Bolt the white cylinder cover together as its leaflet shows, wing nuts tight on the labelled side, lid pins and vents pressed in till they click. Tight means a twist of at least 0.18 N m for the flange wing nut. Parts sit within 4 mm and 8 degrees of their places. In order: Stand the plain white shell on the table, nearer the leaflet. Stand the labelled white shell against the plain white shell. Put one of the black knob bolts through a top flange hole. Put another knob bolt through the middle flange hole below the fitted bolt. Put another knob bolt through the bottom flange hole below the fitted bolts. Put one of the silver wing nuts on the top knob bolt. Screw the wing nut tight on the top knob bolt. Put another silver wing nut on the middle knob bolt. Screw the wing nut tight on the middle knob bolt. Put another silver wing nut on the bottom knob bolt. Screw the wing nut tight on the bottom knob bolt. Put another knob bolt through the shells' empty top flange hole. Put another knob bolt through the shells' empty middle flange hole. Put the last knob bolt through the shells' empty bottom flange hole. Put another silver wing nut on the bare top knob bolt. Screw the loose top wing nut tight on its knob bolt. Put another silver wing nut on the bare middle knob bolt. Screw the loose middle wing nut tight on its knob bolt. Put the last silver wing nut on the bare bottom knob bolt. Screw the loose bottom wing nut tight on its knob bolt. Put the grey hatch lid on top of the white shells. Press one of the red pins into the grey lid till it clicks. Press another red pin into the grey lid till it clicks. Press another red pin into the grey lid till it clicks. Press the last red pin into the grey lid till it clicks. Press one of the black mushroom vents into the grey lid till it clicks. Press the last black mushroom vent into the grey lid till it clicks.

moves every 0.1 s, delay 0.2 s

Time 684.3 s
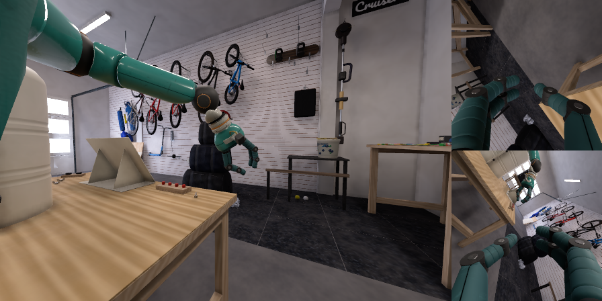C502 R617520305420496560529410532028t500477645i512522647m488522646e631496208 L514522368548582531419555479022t500520645i512481647m488481647e417453331 E534503

L463518535494505514500e509500505
L462521536494506514500
L462523537494506514500
L462524536494505514500
L463525536494505514500
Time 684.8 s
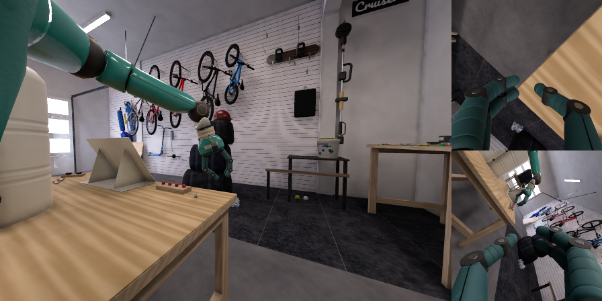C502 R617520305420496560529410532028t500477645i512522647m488522646e631496208 L493533387528595515406531483022t500520645i512481647m488481647e420453333 E534503

L464526535494506514500
L468523530495505512500
L474520525497503510500
L481514518498502507500e523513508
L489509511499502505500
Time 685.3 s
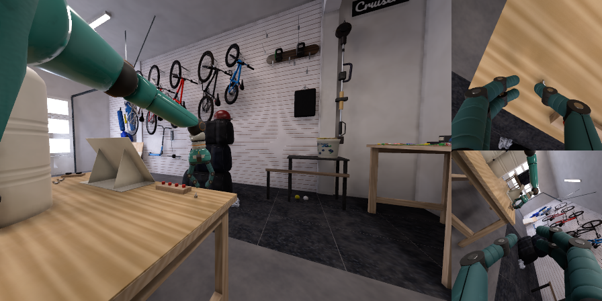C502 R617520305420496560529410533028t500477645i512522647m488522646e631496208 L473546404506600502401506490022t500520645i512481647m488481647e434462340 E534503

L495503506
L498501502500500501500
hold
hold
hold
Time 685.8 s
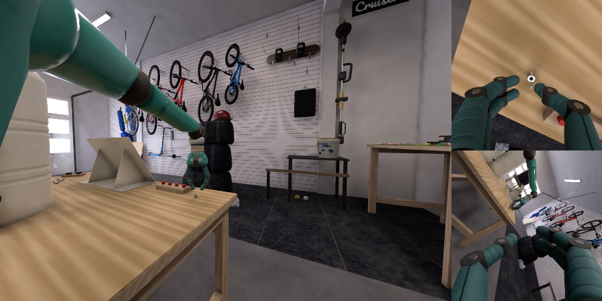C502 R617520305420496560529410532028t500477645i512522647m488522646e631496208 L469549408500600500400500492022t500520645i512481647m488481647e441467343 E534503

L500500500
L499500500
hold
L499500501
hold
L500501500
hold
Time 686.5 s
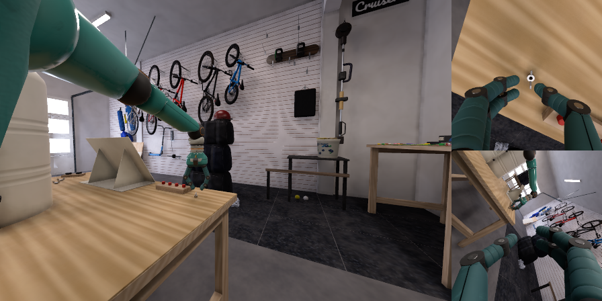C502 R617520305420496560529410532028t500477645i512522647m488522646e631496208 L469549409500600500400500492022t500520645i512481647m488481647e441467343 E534503

L499501499
L498503499
L495506499500499500500
L494510499
L494513499
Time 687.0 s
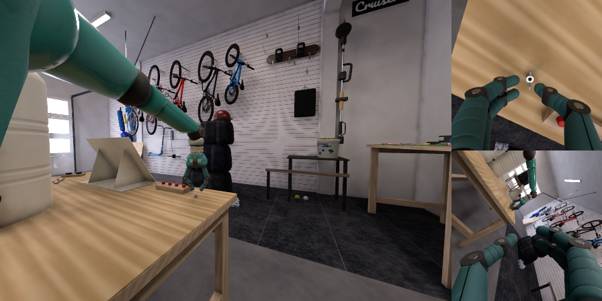C502 R617520305420496560529410532028t500477645i512522647m488522646e631496208 L468550408500600500400500492022t500520645i512481647m488481647e441467343 E534503

L496514500
L499513500
L500509500
L500505500
L500503500
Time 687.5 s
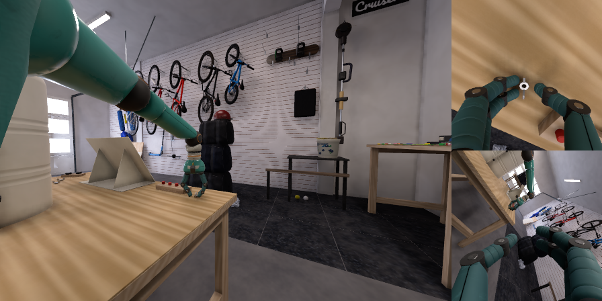C502 R617520305420496560529410533028t500477645i512522647m488522646e631496208 L466557408500600500400500491022t500520645i512481647m488481647e440470343 E534503

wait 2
Lt500496501i500505500m500505500
hold
Lt500496500i500505500m500505500
Lt500494500i500505500m500506500
Li500505500m500505500
Lt500494500i500505500m500506500
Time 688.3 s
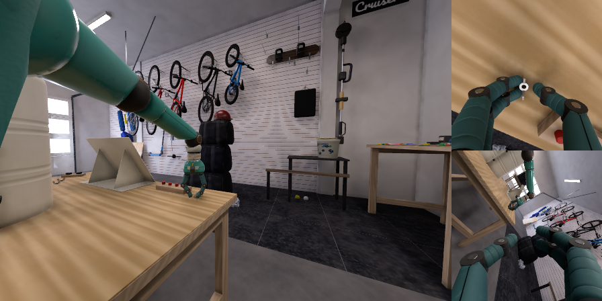C502 R617520305420496560529410532028t500477645i512522647m488522646e631496209 L465557408500600500400500491015t500518646i512485647m488486647e441471343 E534503

Lt500494500i500505500m500506500
Lt500499500i500503500m500501500
Lt500495498i500503498m500503498
Lt500493496i500504497m500505497
Li500503498m500504498
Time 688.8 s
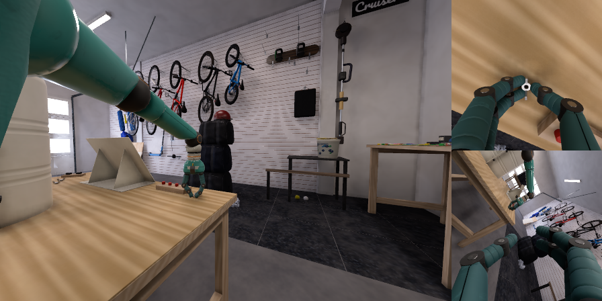C502 R617520305420496560529410532028t500477645i512522647m488522646e631496209 L465556408500600500400500491007t500514647i512490647m488491648e441471343 E534503

Li500504499m500504499
Lt500493498
hold
hold
hold
L502502499
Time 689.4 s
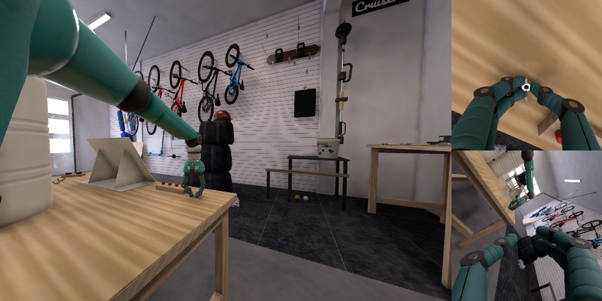C502 R617520305420496560529410532028t500477645i512522647m488522646e631496208 L466557408500600500400500491005t500513645i512491647m488492647e441471343 E534503

L502499499
L501494500
L500486500
L500482500i500505498m500505498
L500482500
L500488500
